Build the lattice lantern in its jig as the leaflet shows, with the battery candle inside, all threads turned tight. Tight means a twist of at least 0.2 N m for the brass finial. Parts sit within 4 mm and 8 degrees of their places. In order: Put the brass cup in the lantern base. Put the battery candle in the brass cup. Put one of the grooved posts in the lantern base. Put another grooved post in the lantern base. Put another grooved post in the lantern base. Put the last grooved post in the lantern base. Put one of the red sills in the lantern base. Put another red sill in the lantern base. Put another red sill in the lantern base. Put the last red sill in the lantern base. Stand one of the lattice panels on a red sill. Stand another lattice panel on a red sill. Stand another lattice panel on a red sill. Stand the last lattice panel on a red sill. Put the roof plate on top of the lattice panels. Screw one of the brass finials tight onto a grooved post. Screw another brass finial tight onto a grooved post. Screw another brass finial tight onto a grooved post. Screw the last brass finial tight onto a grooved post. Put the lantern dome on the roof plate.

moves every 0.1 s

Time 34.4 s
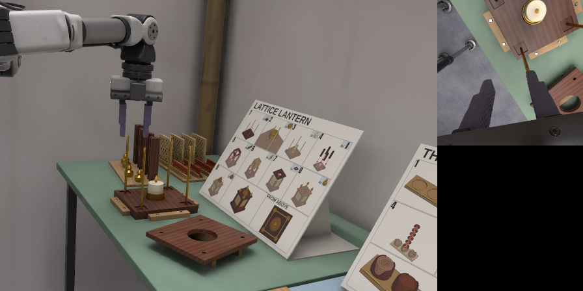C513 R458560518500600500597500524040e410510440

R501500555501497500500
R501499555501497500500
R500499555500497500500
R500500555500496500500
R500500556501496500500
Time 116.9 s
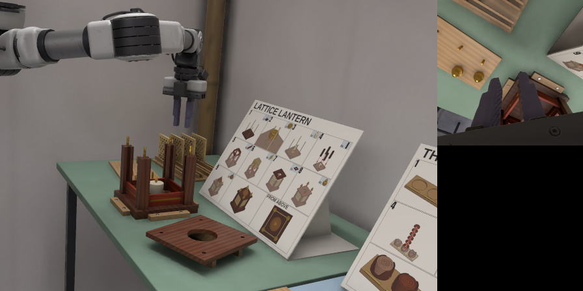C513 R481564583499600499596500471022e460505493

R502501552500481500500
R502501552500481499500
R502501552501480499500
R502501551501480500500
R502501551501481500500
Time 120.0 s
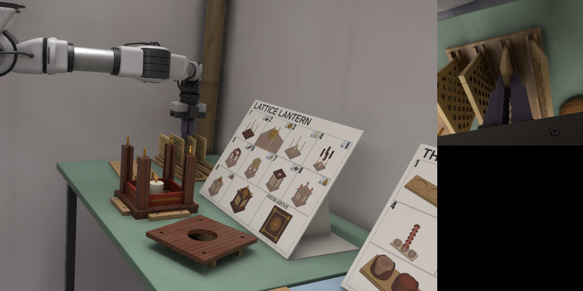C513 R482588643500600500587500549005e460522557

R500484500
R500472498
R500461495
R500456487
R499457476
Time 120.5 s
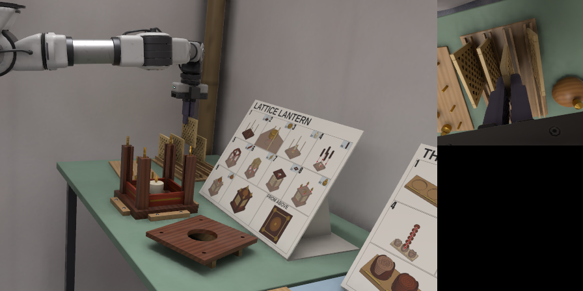C513 R482569639500600500587500549005e461513553

R499464464
R499472456
R498478452
R498480450
R498481449e500492449
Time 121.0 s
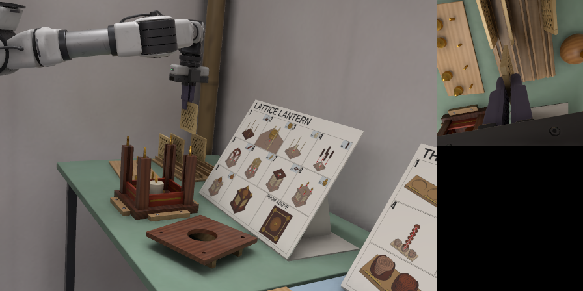C513 R482555614500600500587500549005e465504529

R499481449e498495452
R498481450e494493452
R498481450
R498481449500501500500
R498481449
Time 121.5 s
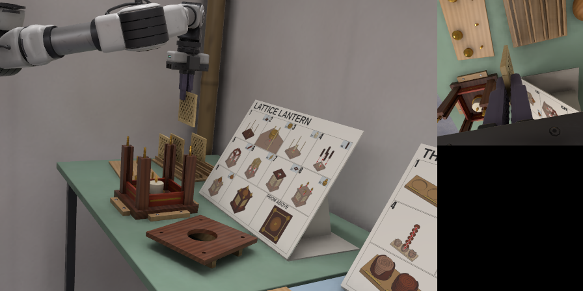C513 R481545587501600500588499548005e462500503

R499481449
R499481450
R498481450
R498481450e475488461
R499490451e471485462
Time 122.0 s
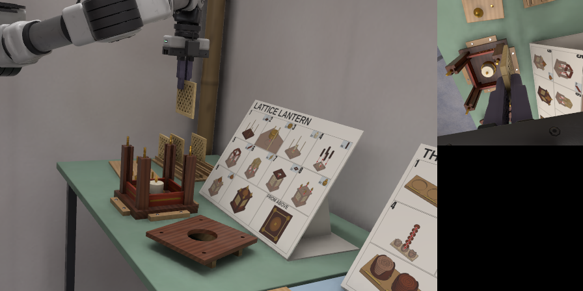C513 R481535559501600500588499548005e451496479

R498504453
R498522464
R500537480
R500540493
R499532499
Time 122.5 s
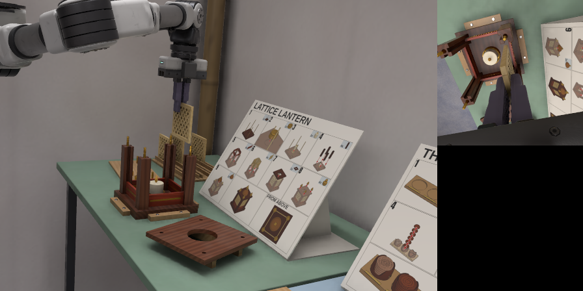C513 R481548546500600500588500548005e443501466

R499519500
R500508500
hold
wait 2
R500501501
R501502502
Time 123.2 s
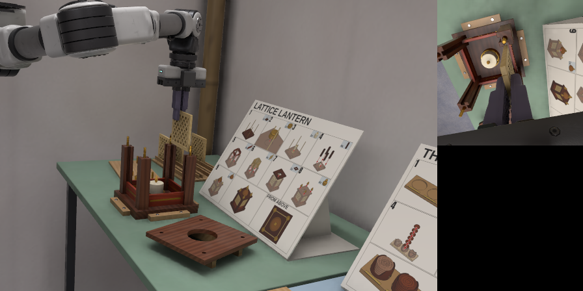C513 R480554546500600500588500548005e443504465

R501504502
R500506501
R499509500
R500512500
R500518500
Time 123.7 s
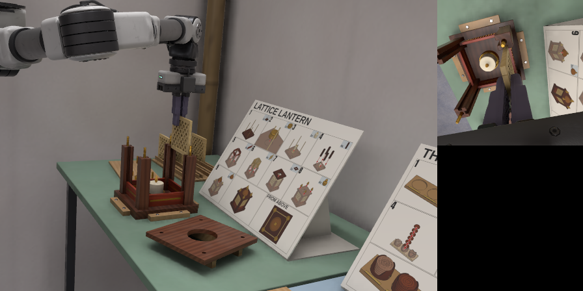C513 R481558547500600500588500548005e444506465

R500523500
R500529500
R500531500
R500528500
R500523500500499499500
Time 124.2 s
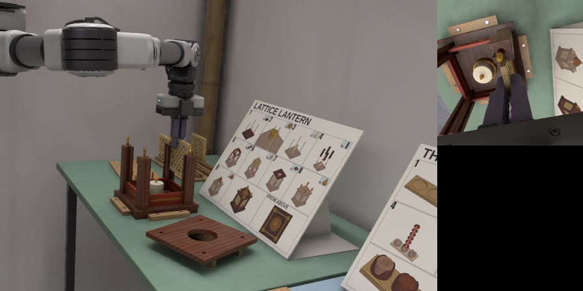C513 R481573547500600499588500548005e445513465

R500517500
R500511500500500500500
R500505500
hold
hold
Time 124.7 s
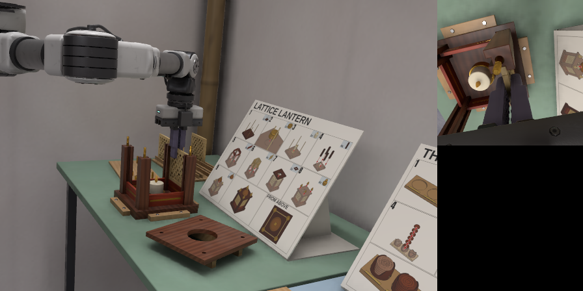C513 R481578547501600500588500548005e445515465

R500500500500500500517
hold
hold
hold
hold
hold
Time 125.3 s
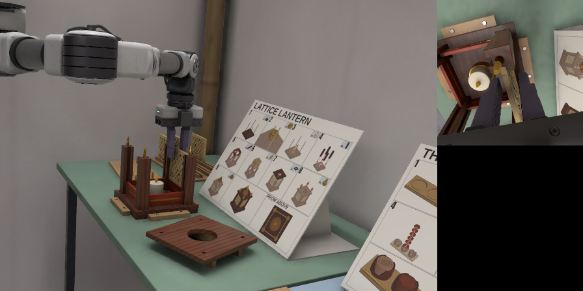C513 R481578547501600500588500548022e445515465

R500494500
R500483500
R500471503
R499463508
R499465520
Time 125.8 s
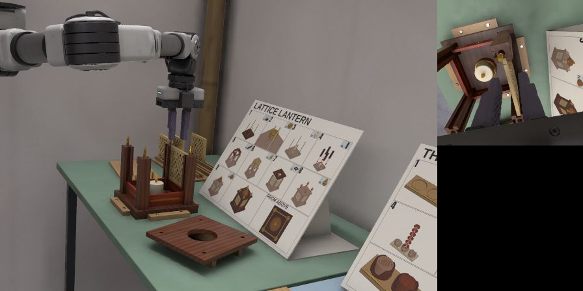C513 R480564549501600500588499548022e445510466

R498474535
R497487547
R497498552
R497504553
R497505552
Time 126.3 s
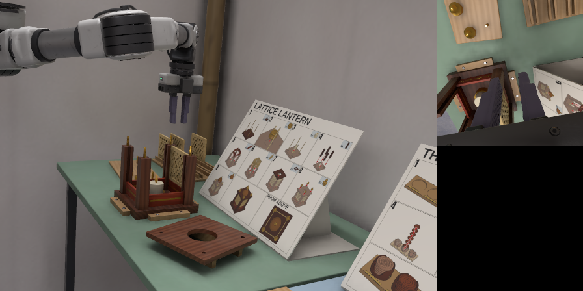C513 R478560576500600499588500548022e457505486

R497505552
R497505553
R497505553
R497505553
R497505553
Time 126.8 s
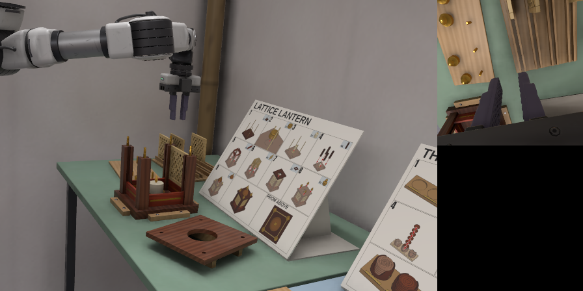C513 R476563605500600500588500548022e465505513

R497506552500500500500
R497506552
R496507552
R496512549
R497520543
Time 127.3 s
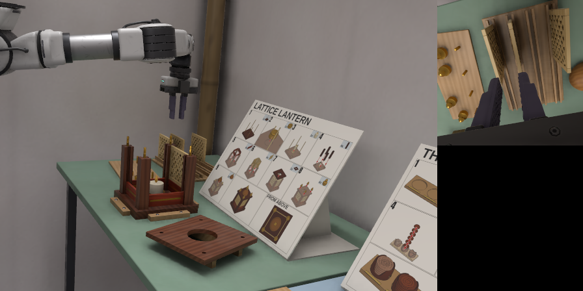C513 R474568632500600499588500548022e464508541

R499525530
R500525515
R500518505
hold
hold
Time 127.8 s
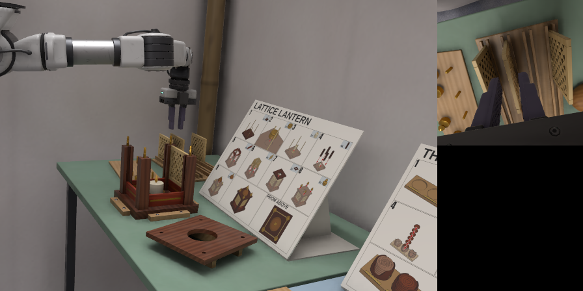C513 R473577639500600500588500548022e462514550

R500500500
hold
R500506500
R500517499
R500524499500499501500
R500524499
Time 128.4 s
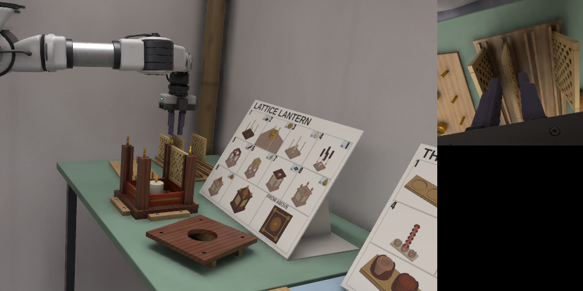C513 R473581638500600500587500548022e462517550

R499518500
hold
hold
hold
R501500500500500500478
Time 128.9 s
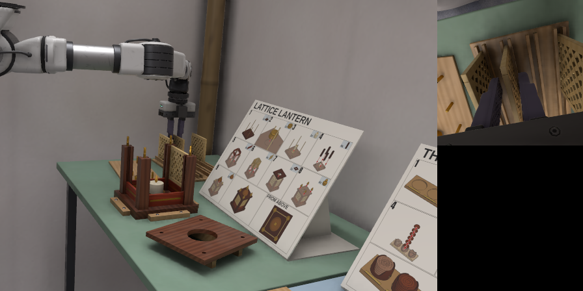C513 R473587638499600500587501549022e462519550

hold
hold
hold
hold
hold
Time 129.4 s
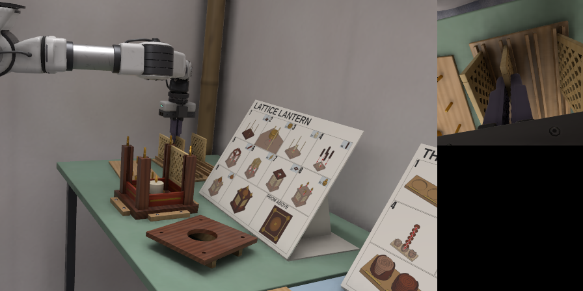C513 R473587638499600500587501549005e462519550

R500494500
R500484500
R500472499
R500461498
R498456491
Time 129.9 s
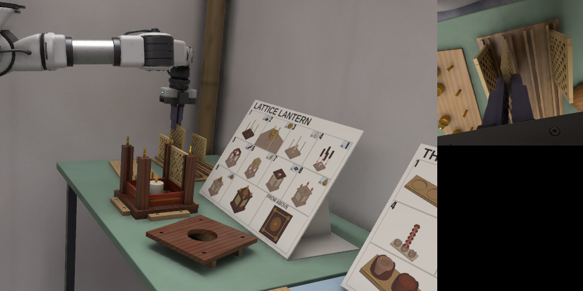C513 R473574638500600500587500549006e462514549

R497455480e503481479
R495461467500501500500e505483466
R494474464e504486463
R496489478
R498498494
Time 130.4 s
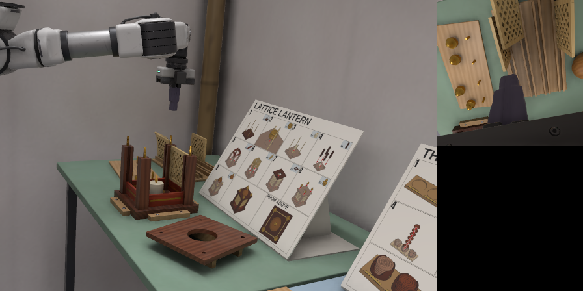C513 R471559624500600500587500548000e464505535

hold
R499501501500500499522
R494502504503500496500
R488504509505500492500
R483506514506500488500
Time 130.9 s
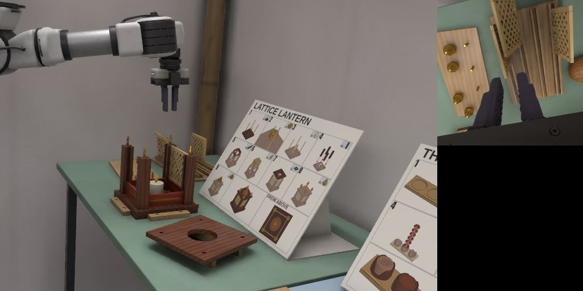C513 R467561627508600505587490548022e464505534

R480507517507500486500
R478506517508500486500
R478506517508500486500
R478506517507499486500
R479506516507499487500
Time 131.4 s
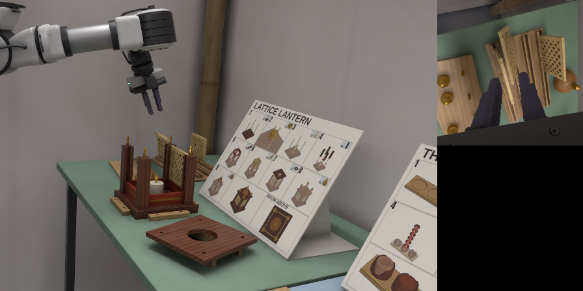C513 R455564636534592519580461545022e463501539

R482505514506500489500
R487504510505500491500
R492502506503500495500
hold
hold
hold
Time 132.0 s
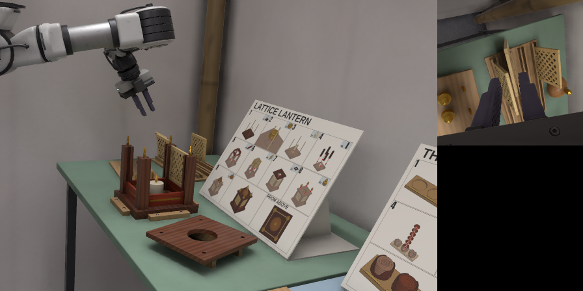C513 R450566640544587525576450542022e461499545

R505510502
R510520505499500501500
R512526506
R513527507499499501500
R513528507
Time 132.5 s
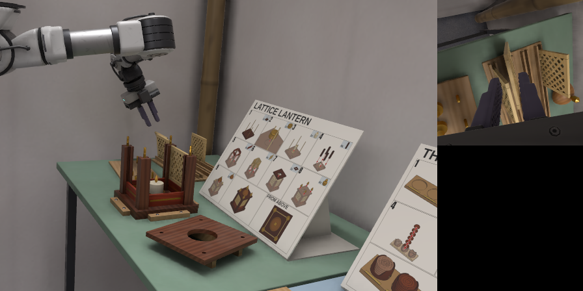C513 R455576642542588523576452543022e462505547

R513528507
R511525506
R510520504
R506511502500500500500
hold
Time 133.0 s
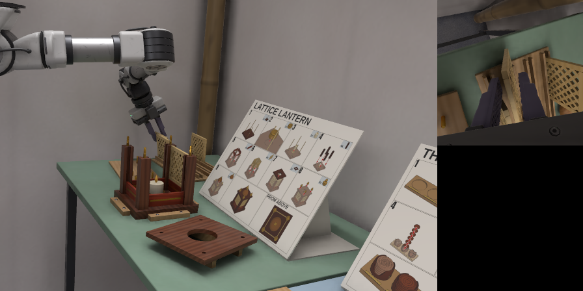C513 R461587645542588523576452544022e462512549

hold
hold
R500500500500500500478
hold
hold
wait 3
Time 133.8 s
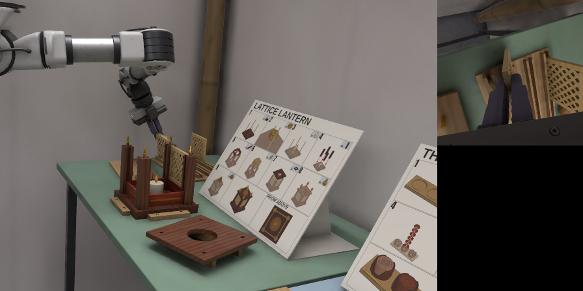C513 R461588645542588523576452544005e462512549

hold
hold
R501494501498500502500
R504485502496500506500
R506476503494500510500
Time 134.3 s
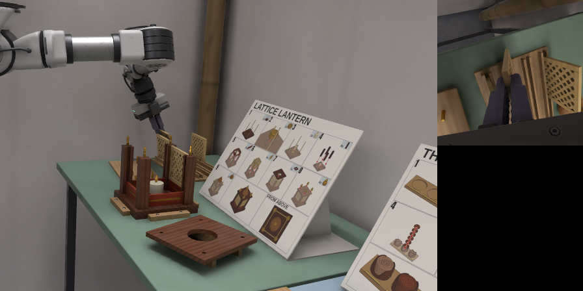C513 R462583646537591519579459545005e462511550

R508469504493500514500
R509466505492500516500
R510465505492500517500
R510466505491500516500
R509466504491500515500
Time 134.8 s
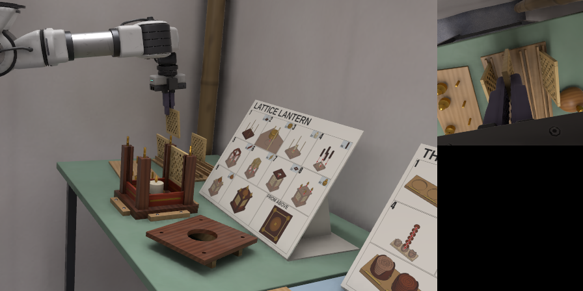C513 R466566648511599506586488549005e460507555

R504470490494500512500
R498476468
R495481452
R494484446
R493486446e507492447
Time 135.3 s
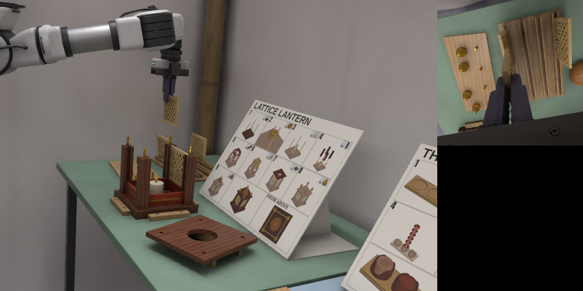C513 R466553628501600501587499550005e463501541

R492487447499501501500e504494448
R493486447e500493448
R493486446e497493448
R493487446
R493486446
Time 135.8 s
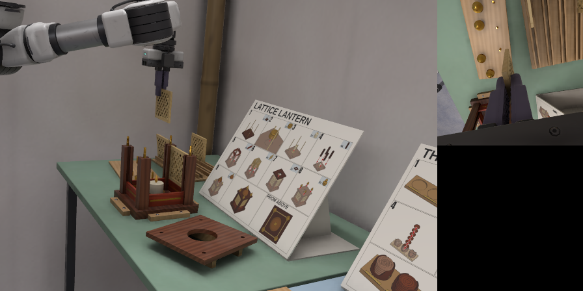C513 R462546602500600500587500549005e463497512

R492486446
R493487447
R493487447
R493487447500501499500
R493486446
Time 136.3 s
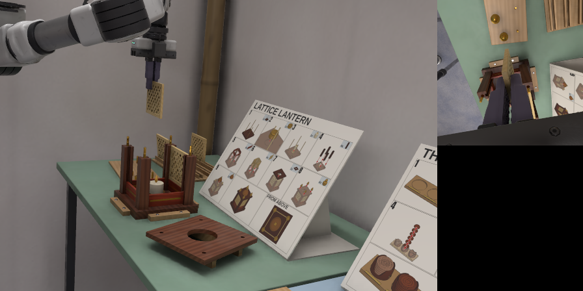C513 R459538570501600500587499549005e454496484

R493486446
R493487446e461492453
R492488446e456492454
R492496448e454495458
R493511453e455501462
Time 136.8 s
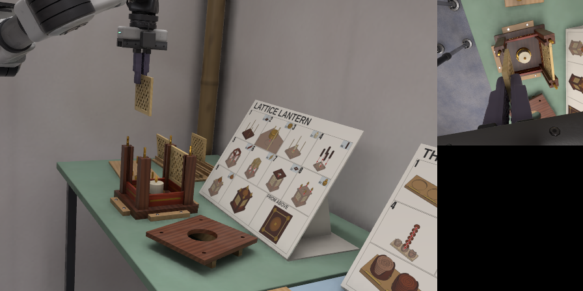C513 R455534541501600500587499548005e434494459

R496527464e467512471
R498541481e484522481
R499543494
R499533499
R499519500
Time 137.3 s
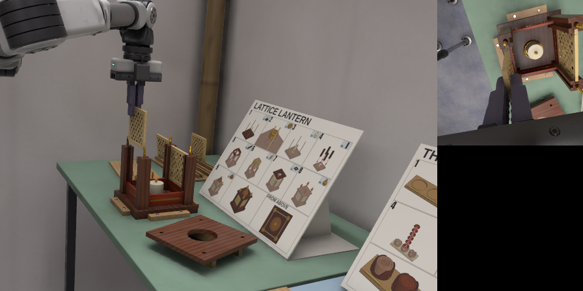C513 R454552534500600500588500548005e425503449

R500508500
hold
hold
hold
R500502500501500501500
R500505501
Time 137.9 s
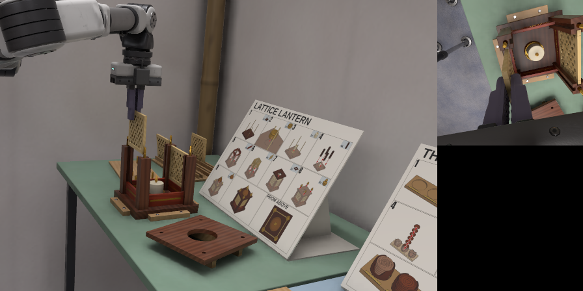C513 R454554534500600501588500548005e425504449

R500506501
R500506500
R500508500
R500512500
R500518500
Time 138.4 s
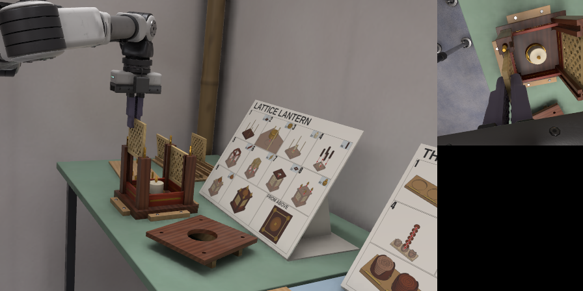C513 R454559534500600501588500548005e425506449

R500524500
R500529500
R500531500
R500528501
R499523501
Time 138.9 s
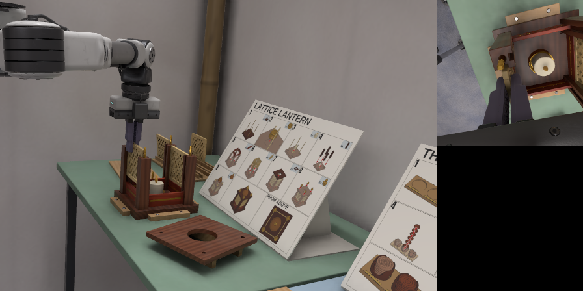C513 R454575534500600501588500548005e426514448

R500516500
R500511499
hold
R500503500
hold
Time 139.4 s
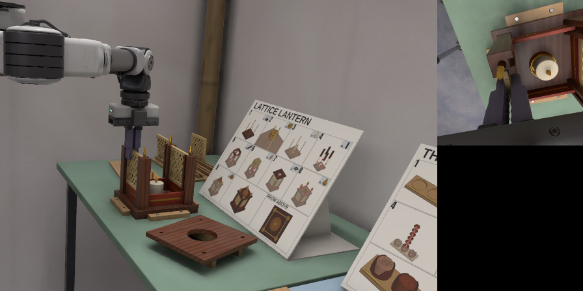C513 R454578534500600500588500548005e427516448

hold
R500500500500500500500
hold
hold
hold
R500501500500500500517
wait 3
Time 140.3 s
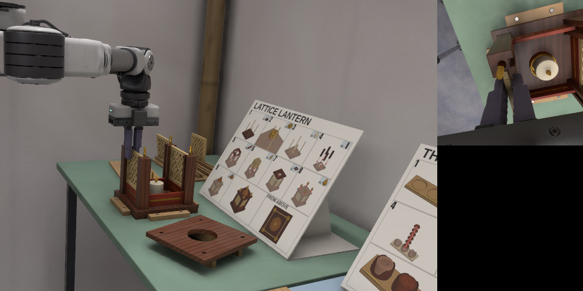C513 R454578534500600500588500548016e427516448

hold
hold
R500496500
R500486500
R501475501
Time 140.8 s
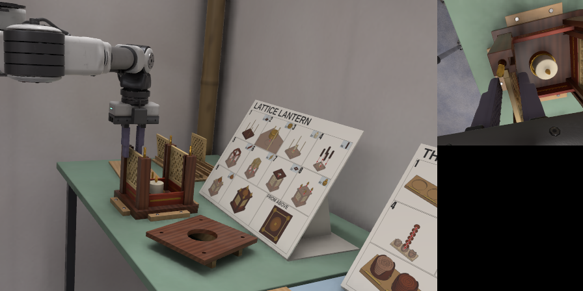C513 R454575534500600501588500548022e426514448

R501465503
R502462512
R503467527
R505478540
R506492548
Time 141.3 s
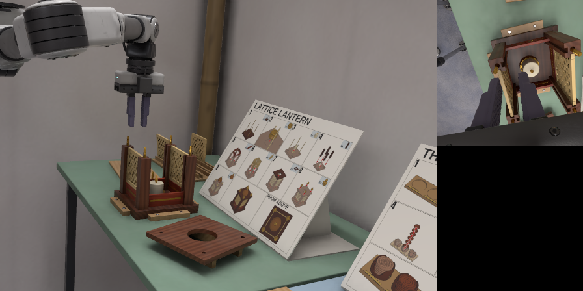C513 R456558545500600500588500548022e436504457

R506501552
R506505553
R506505552500500500500
R506505551
R506505552
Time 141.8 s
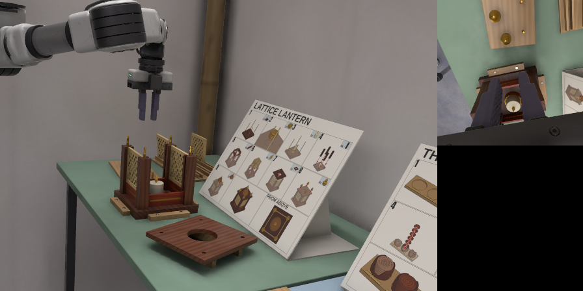C513 R458560573500600500588500548022e455501483

R506506552
R507506552
R507506551
R506505551500500500500
R506505552
